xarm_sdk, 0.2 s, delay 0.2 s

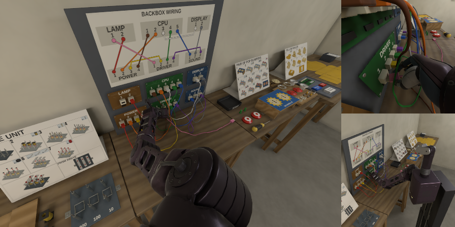R 429 -644 970, 54 -41 -73, -68 -73 -9, 3, tips 6 30 104, 20 53 107, 6 38 52, -8 36 47, -19 35 43. Base. Head -65 43. Camera 85 -78 1579, 31 -66 -68, -90 -43 0
arm.set_servo_cartesian([428.8, -644.0, 969.5, -173.0, -42.3, -47.6])
arm.set_gripper_position(28)
arm.move_thumb(5.6, 30.2, 103.7)
arm.move_index(19.8, 52.7, 107.1)
arm.move_middle(5.8, 38.2, 52.3)
arm.move_ring(-8.5, 36.0, 47.2)
arm.move_little(-18.7, 35.5, 42.9)
base.move(0.0, 0.0, 0.0)
head.move(-64.8, 43.1)

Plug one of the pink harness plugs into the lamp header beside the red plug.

arm.set_servo_cartesian([425.7, -640.9, 968.9, -173.0, -42.4, -47.4])
arm.set_gripper_position(0)
arm.move_thumb(14.3, 48.7, 97.4)
arm.move_index(16.4, 30.2, 98.1)
arm.move_ring(-8.5, 36.0, 47.0)
arm.move_little(-18.2, 34.7, 43.6)
base.move(-0.1, -0.1, 0.0)
